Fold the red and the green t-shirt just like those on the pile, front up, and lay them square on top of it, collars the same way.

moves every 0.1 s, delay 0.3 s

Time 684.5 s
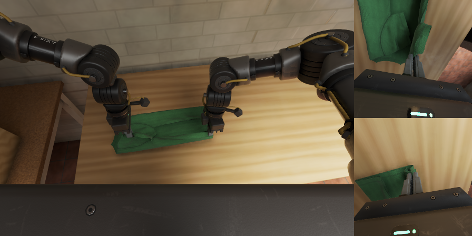C560 R536664327503598483517482403004e587568332 L456646318503598482516482403004e401548326 E500560

R499504508496500499500 L496515526497500500500
R500505507 L497516523498500500500
R500505506497500500500 L498518520498500500500
R499505504497500500500 L498520518497500500500
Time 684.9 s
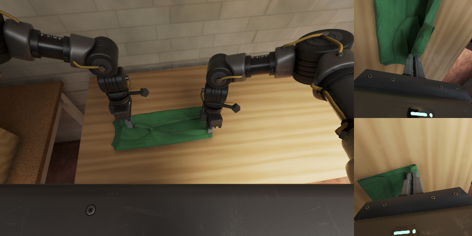C560 R536665331504597478516478404004e584568333 L454651330504597477516477404004e403551327 E500560

R499506504497500499500 L498522515497500499500
R499507503497500499500 L498522512497500499500
R500506503497500499500 L499520508
R500505502 L499518505498500500500
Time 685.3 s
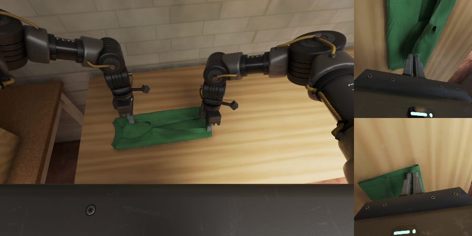C560 R535667333505596474516474405004e581569333 L453659337505596473516473405004e407556329 E500560

R500504501498500500500 L500514503
R500503500 L500512501499500500500
R500502500 L500508501499500500500
L500505500
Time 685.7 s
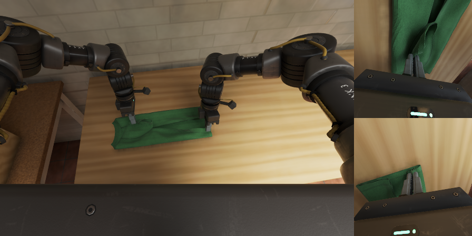C560 R535669334505596471516471406004e579571333 L453666340505595471516470406004e411562329 E500560

L500502500
hold
hold
hold
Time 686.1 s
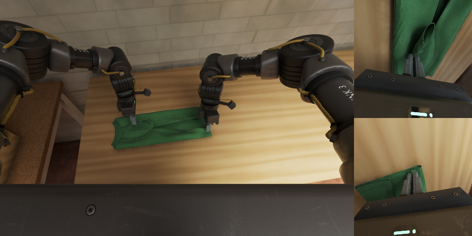C560 R535670334505595470516470406004e578571333 L453669340505595470516469406004e413564329 E500560

hold
R500500499501500500490 L500500499501500500510
R500500498502500500510 L501500498502500500507
R500500497503500501506 L501499497504500500500
R501500497504500501511 L501499496505500501510
R501499496504500501500 L500499496505500501500
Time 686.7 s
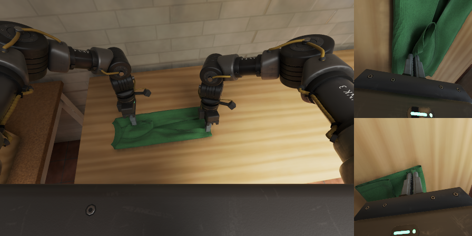C560 R535670333505596472516471406004e579571333 L453669340505596471516471406008e412564329 E500560

R501499497505500500517 L501499496504500501514
R501499497505500500500e507496499 L500499496504500500500
R500500497504500501513e507496499 L500500496504500500507
R500500497504500501500 L500500496505500501500
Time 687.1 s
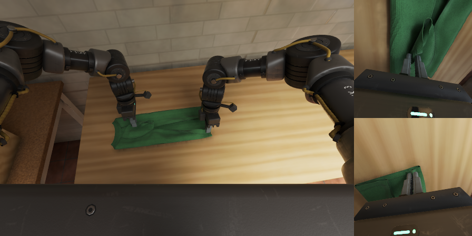C560 R536670332504597477516477404013e582571332 L453668338504597477516477404025e409563328 E500560

R500500497504500501504 L501500496505500501504
R501499497504500501500 L501499497504500501500
R501499498504500500500 L500499498503500500500
R500500499503500500500 L500500499503500500500
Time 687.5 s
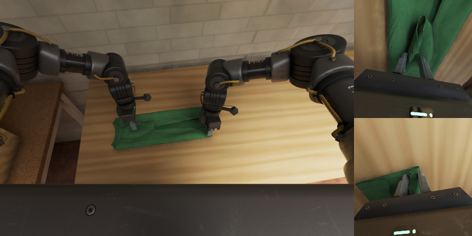C560 R536670331503599483517483403030e585571332 L453669337503599484516483403036e407563328 E500560

R499500501502500500497 L500500500503500500500
R499500502503500501500 L499501503504500501500
R499500504505500501500 L499501504505500501500
R499500505507500501500 L499501506506500501500
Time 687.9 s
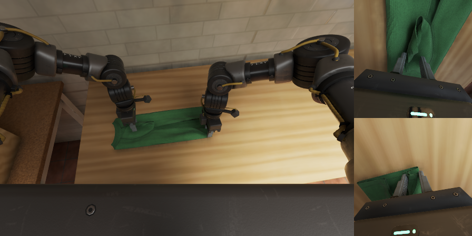C560 R536670331502599488517487402030e586571332 L453669336503599488516488402036e406563327 E500560

R498500506508500501500 L499501506507500501497
R498501506508500501500 L499501508508500501497
R498501507508500501500 L499501508508500501500
R499501507508500501500 L499501508507500501500e502497501
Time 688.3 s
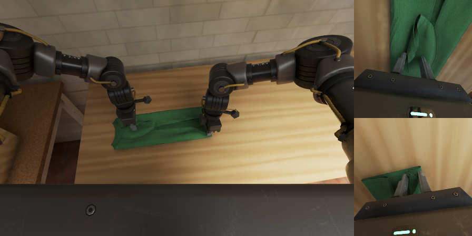C560 R535670333501600496517496401027e587571332 L453669339501600496517496401036e405562327 E500560

R499500508507500501500 L499501507505500501500
R498501508506500501500 L499500508504500501500
R498501508506500501500 L499500509504500501500
R498501508506500501500 L498500509504500501500
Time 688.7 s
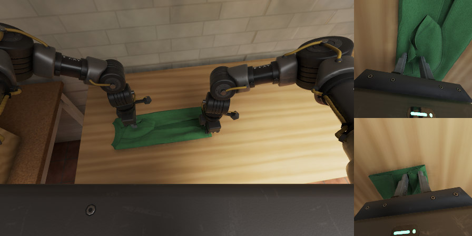C560 R534670336499600507517507402027e588571331 L452670342500600505516505402033e406562327 E500560

R499500509506500501500 L498500509504500500500
R499500509505500501500 L499500510504500500500
R498500509505500501500 L499500510504500500500
R498500510 L499500510
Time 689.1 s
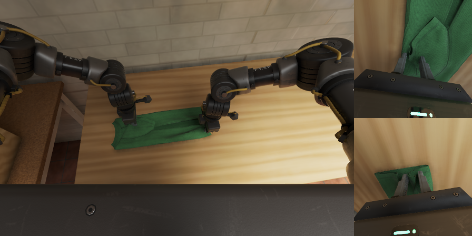C560 R534671339498599515517515403027e588572331 L452670345498599511516511402033e406562327 E500560

R498500510 L498500510
R498499511 L498500510
R498499512 L498500511
R498500512 L499499511
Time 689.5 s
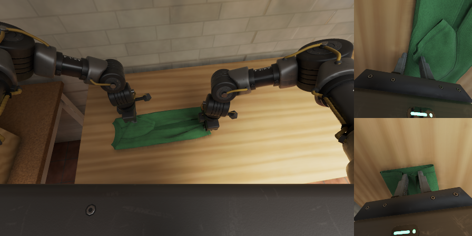C560 R533671343497598519516519403027e588572331 L451670349498599514516514402033e406562327 E500560

R498500511 L499499511
R499500510 L499500511
R499499509500500500503 L498500510
R499498507498500500500 L499498508499500500500
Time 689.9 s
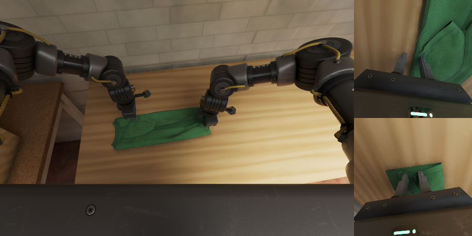C560 R532671348497598519516519403027e587572331 L450670354498599514516514402033e407562328 E500560

R499496506497500500504 L499496507498500500500
R499492505496500499500 L499493506497500500500
R499489505495500499500e494489504 L498490506497500500503
R499484504495500499500e493485505 L498486506497500500500
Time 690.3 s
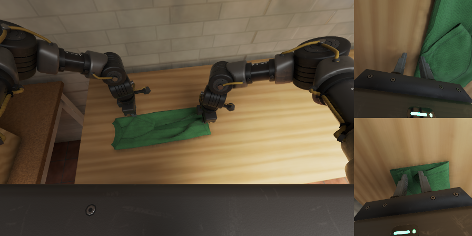C560 R532670351497599517516517403031e586571332 L450669357499599513516513402033e408561328 E500560

R500482503495500499503 L497484505497500499500
R500482502495500499500 L497483504497500499500
R500484502496500499500 L498485503497500500500
R500488501497500500500 L500489502
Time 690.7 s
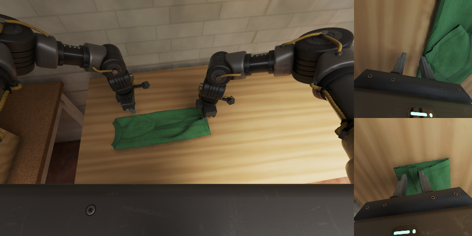C560 R531664352499599510517510402034e584565333 L449664360499600508516508402036e408558329 E500560

R500493501498500500500 L500493501499500500500
R500497500 L500497500
hold
L500500500
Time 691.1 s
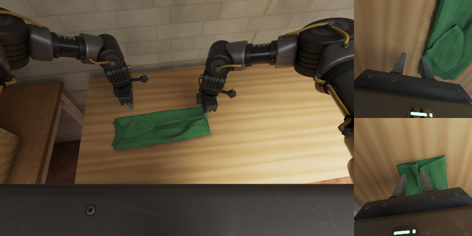C560 R531659353499600506517506402034e583562334 L448659360499600506516506402036e407554329 E500560

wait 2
L501500500500499500500
R498499499500499500500 L503499500500498500500
R496498498500497499500 L505498501499497500500
R494497497500496499503 L508497501499496500503
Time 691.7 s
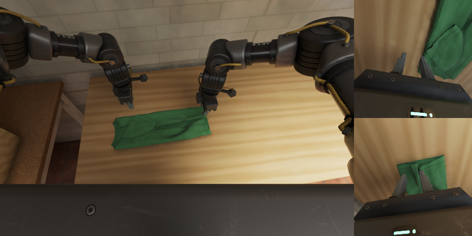C560 R531659353499600506517506402034e583562334 L448659361499600505517505402036e407554329 E500560

R493496496500494499500 L510496501499495500500
R491495495500493498500 L513494501499493500500
R489493493500491498500 L517493502499491500500
R486492492501490498500 L520492503499490500500
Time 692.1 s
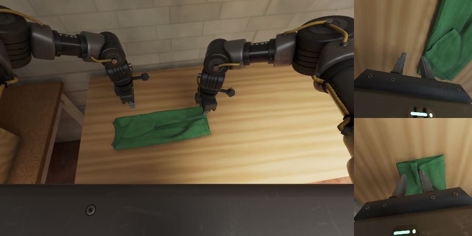C560 R529658352500600505521505402034e581561334 L451658361499600504521504402039e410554330 E500560

R485492492501489497500 L521492502498489500500
R484492492500488497504 L523491502498488500503
R484491492500488497500 L523491503498488500500
R484491492500488497500 L523491503498488500500
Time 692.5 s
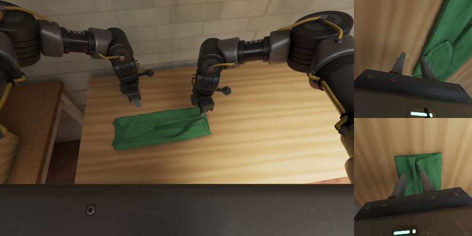C560 R525655350502600506533505406037e575559335 L458655362499600503533503406039e416554331 E500560

R484491491500488497500 L524491503498488500500
R484491491500488497503e478489501 L523491503498488500503
R483491492500488497500e477483500 L523491503498488500500
R483491492501488497500e473481500 L523491503498488500500
